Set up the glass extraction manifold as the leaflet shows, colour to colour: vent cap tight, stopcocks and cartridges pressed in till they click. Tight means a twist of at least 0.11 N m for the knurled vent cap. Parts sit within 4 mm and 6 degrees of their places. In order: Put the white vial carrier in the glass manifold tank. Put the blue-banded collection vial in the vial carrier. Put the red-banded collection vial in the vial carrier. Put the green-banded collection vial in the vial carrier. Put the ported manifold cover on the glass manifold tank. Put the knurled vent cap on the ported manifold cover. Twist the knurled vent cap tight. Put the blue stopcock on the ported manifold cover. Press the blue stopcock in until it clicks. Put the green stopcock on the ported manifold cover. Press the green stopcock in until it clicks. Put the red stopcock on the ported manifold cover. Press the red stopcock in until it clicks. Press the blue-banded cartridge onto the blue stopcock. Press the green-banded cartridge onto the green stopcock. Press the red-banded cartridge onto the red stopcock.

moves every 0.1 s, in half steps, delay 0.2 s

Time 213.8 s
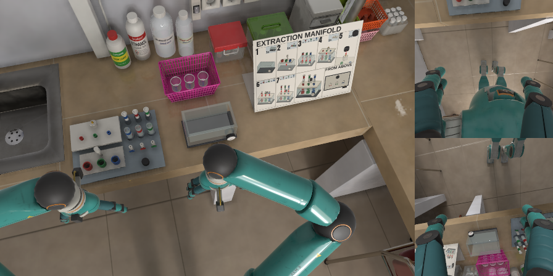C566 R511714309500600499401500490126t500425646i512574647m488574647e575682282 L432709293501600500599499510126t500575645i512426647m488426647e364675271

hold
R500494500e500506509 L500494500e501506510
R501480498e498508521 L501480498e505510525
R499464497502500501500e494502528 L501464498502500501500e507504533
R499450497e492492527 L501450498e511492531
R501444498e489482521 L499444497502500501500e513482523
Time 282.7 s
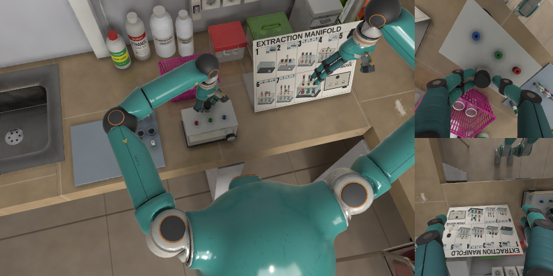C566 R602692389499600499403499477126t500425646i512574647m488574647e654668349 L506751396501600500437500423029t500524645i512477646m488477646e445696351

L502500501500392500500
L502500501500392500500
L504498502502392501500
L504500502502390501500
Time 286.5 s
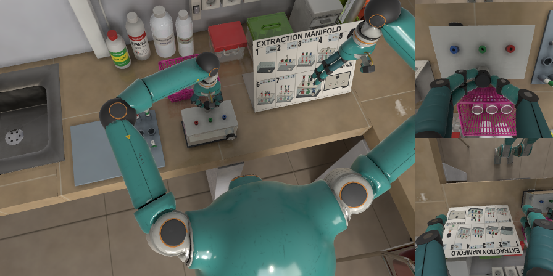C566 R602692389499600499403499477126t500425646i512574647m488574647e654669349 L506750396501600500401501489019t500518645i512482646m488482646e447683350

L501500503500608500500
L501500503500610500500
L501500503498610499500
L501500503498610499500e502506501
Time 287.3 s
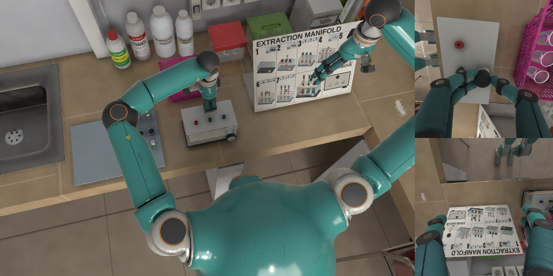C566 R602692389499600499403499477126t500425646i512574647m488574647e654668349 L506750397500600499485501599018t500518645i512482646m488482646e447688351

L502500501501610498500
L504500500501610498500
L503500499498610499500
L503502499498610499500
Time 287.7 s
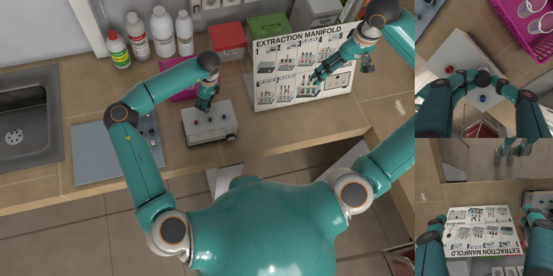C566 R602693389499600499403499477126t500425646i512574647m488574647e654668349 L507750397500600499561501579018t500518645i512482646m488482646e447691351

L503500499500610500500
L503500499501610498500
L501500498499610497500e496498498
L501500498498610499500
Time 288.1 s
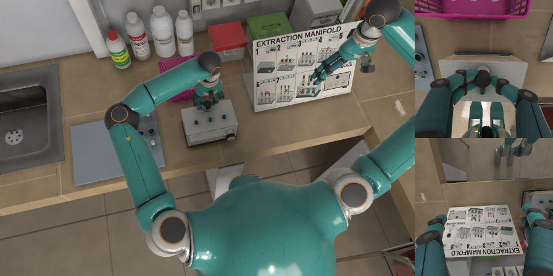C566 R602692389499600499403499477126t500425646i512574647m488574647e654668349 L507751397500600499600500510018t500517645i512482646m488482646e447693352

L501500498500610500500
L501502498500610500500
L501502498499610497500
L501500498498610499500
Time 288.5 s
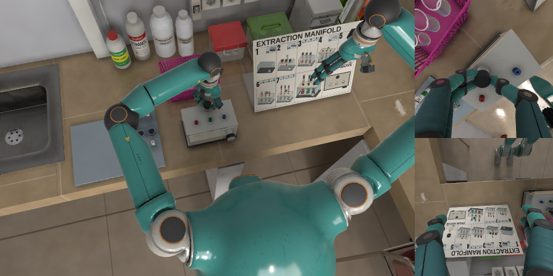C566 R602692389499600499403499477126t500425646i512574647m488574647e654668349 L507751396500600499576500434018t500518645i512482646m488482646e447693352

L501502498498610499500
L501502498498610499500
L501500498498610499500
L501502498498606499500
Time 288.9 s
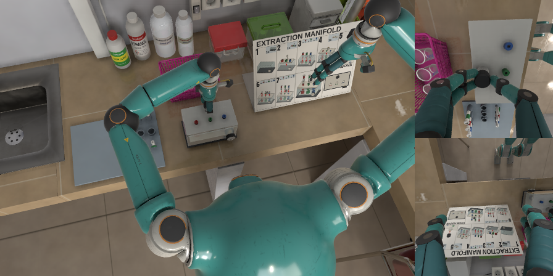C566 R602692389499600499403499477126t500425646i512574647m488574647e654668349 L506751396500600499504499400018t500518645i512482646m488482646e446695352

L501502498498588499500
L501500498498564499500
L501500498498534499500
hold
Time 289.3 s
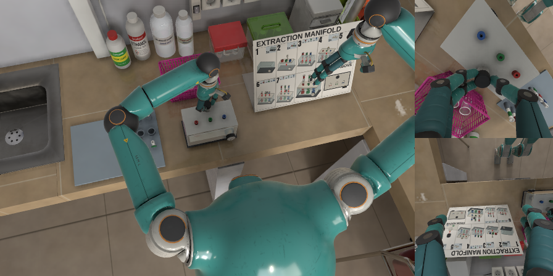C566 R602692389499600499403499477126t500425646i512574647m488574647e654668349 L506751396500600499439500421018t500518645i512483646m488482646e446696351

L503502499500502500500
hold
Lt500491497i500506498m500508497
Lt500497499i500502499m500503499
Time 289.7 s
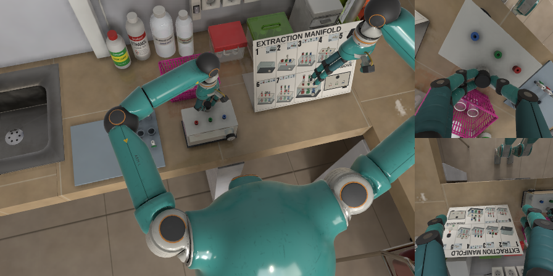C566 R602692389499600499403499477126t500425646i512574647m488574647e654668349 L506751396500600499431500427018t500518645i512483646m488482646e446697351

Lt500501500i500499500m500499500
Lt500502500i500498500m500498500
L500500500t500503500i500496500m500496500
Lt500503500
hold
Lt500502500i500498500m500498500
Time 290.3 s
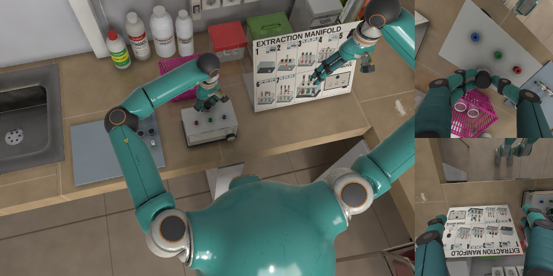C566 R602693389499600499403499477126t500425646i512574647m488574647e654669349 L506751396500600499431500427025t500521645i512480646m488479646e446697352

L500500500500496500500
L500500500500476500500t500501500
L501498498500452500500t500501500
L503498499500426500500i500499500
L502500501502404501500e502488501
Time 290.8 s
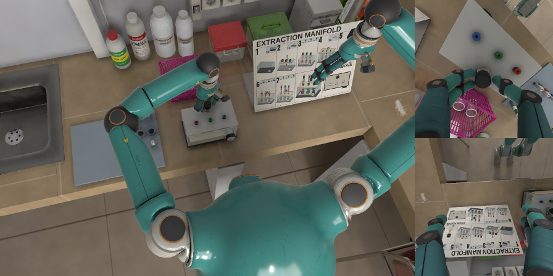C566 R602692389499600499403499477126t500425646i512574647m488574647e654668349 L506751396500600499437500422029t500524645i512477646m488477646e446697351

L502500501502392501500
L502500501500390500500
L504498502500390500500
L504500502500390500500
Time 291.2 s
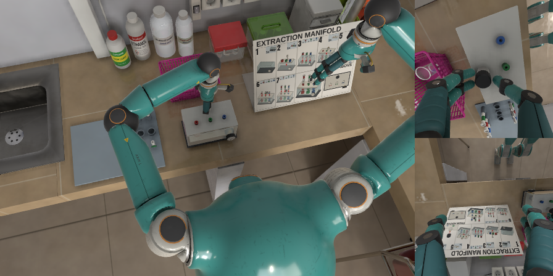C566 R602693389499600499403499477126t500425646i512574647m488574647e654669349 L507751396500600499498499400030t500524645i512477646m488477646e446695352

L502500501502390501500
L499502502501390503500
L499500502499390502500
L501500503500392500500e503488499
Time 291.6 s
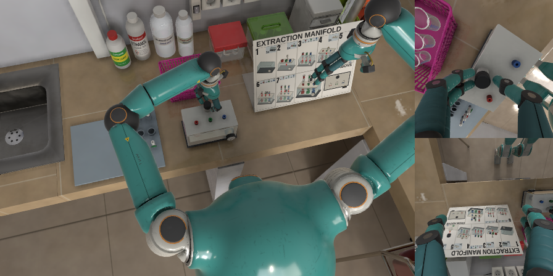C566 R602692389499600499403499477126t500425646i512574647m488574647e654669349 L507750396500600499571499430030t500524645i512477646m488477646e447694352

L501500503502392501500
L499500502502390501500
L499502502502390501500
L498500504502390501500
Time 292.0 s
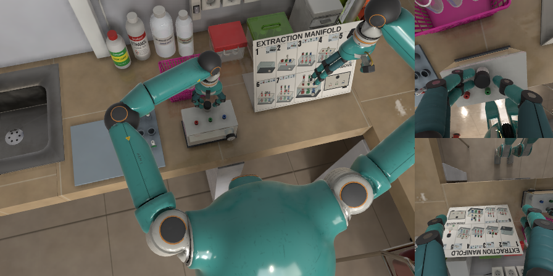C566 R602692389499600499403499477126t500425646i512574647m488574647e654669349 L507750397500600499600500503030t500524645i512477646m488477646e447692352

L497500501500390500500
L497500501500390500500
L497500501500390500500
L498500499499390502500e503486499
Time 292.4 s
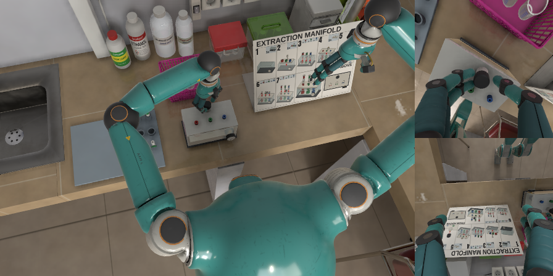C566 R602693389499600499403499477126t500425646i512574647m488574647e654669349 L507751397501600499567500575030t500524645i512477646m488477646e447691351

L498498499501390503500
L498498499502390501500
L496500498500390500500
L496500498500390500500
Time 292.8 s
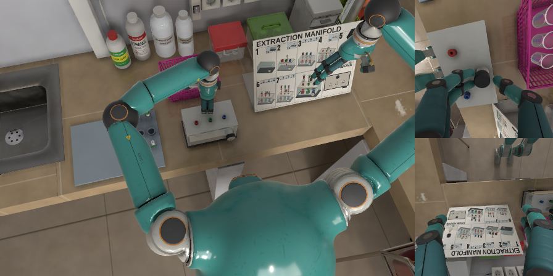C566 R602693389499600499403499477126t500425646i512574647m488574647e654669349 L506751397500600499491501600030t500524645i512477646m488477646e447689351

L498500499502390501500
L499500497502392501500e502482496
L500500496500392500500
L502498496500394500500
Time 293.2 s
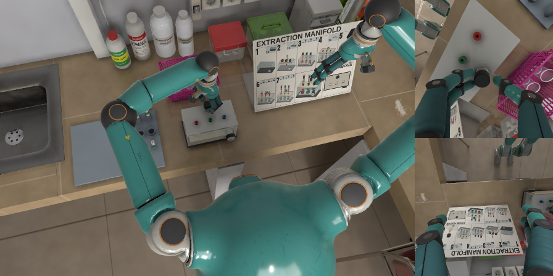C566 R602692389499600499403499477126t500425646i512574647m488574647e654669349 L506750397501600499422501562030t500524645i512477646m488477646e447687350

L501502498499412502500
L500500500500436500500t500496500i500503500m500503500
L500500500500466500500i500504500m500504500
Lt500496500m500504500
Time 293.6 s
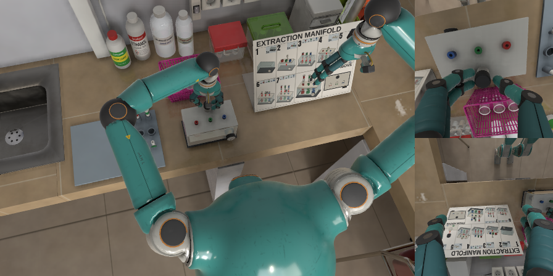C566 R602693389499600499403499477126t500425646i512574647m488574647e654669349 L506750396500600499400500493030t500524645i512477646m488477646e447684350

Lt500496500i500504500m500504500
L500500500500500500500t500496500i500504500m500504500
Lt500501500m500499500
Lt500498499i500501500m500501500
Lt500492497i500504498m500505498
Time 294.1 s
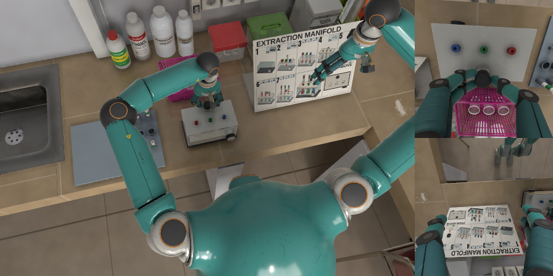C566 R602693389499600499403499477126t500425646i512574647m488574647e654669349 L506750396500600499403500478021t500520646i512481646m488481647e447683350

Lt500488495i500507497m500509497
Lt500491497i500505498m500507498
L500500500500504500500i500505498
L500500500500522500500
L500500500500546500500i500506498
